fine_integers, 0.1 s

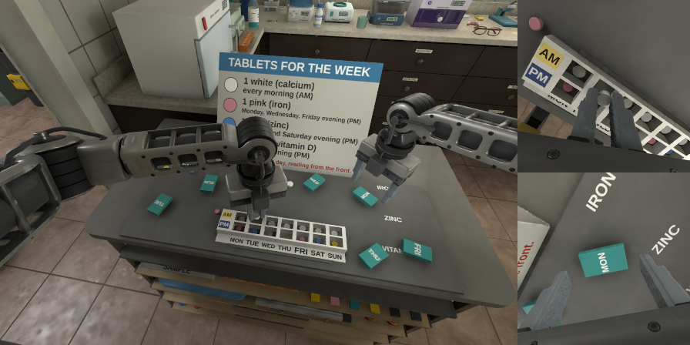R 534 -186 60, 0 0 -100, -67 -74 0, 76. L 408 75 58, 0 0 -100, 41 -91 0, 15. Base. Camera 118 15 509, 67 13 -73, 18 -98 0
53384,-18645,5994,-29261,11351,-51,7565,40802,7457,5761,-30686,-6625,-41,1460,0,0,0

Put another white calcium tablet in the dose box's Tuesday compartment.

53363,-18545,4495,-29266,11346,-67,7565,40801,7455,5161,-30687,-6623,-37,984,2,0,3
